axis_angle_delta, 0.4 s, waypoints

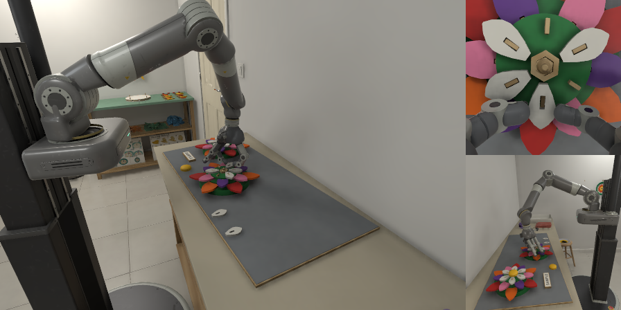R 519 265 73, -9 -5 -99, -75 66 4, 26, tips 0 -27 158, 30 111 168, 0 22 160, -30 110 168. Base. Camera 362 -762 563, 15 91 -39, 98 -18 -3

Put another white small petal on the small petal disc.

position: 0.0 0.0 -0.4; gripper: 1.1; thumb: 0.0 0.2 0.0; index: 0.0 0.6 -0.5; middle: 0.0 -0.3 -0.1; ring: 0.0 0.1 0.0
base: 0.0 0.0 0.0
